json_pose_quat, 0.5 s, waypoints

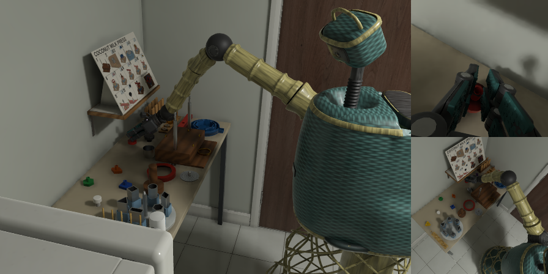R 950 -535 68, 82 10 -56, 13 -99 0, 16. Camera 426 1236 1005, 7 -88 -46, -100 -9 2
{"arm": {"position": [0.950, -0.535, 0.068], "rotation": [0.030, -0.883, -0.056, -0.466], "gripper": 0.016}}

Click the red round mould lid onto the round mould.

{"arm": {"position": [0.886, -0.466, 0.159], "rotation": [0.073, -0.875, -0.135, -0.460], "gripper": 0.009}}
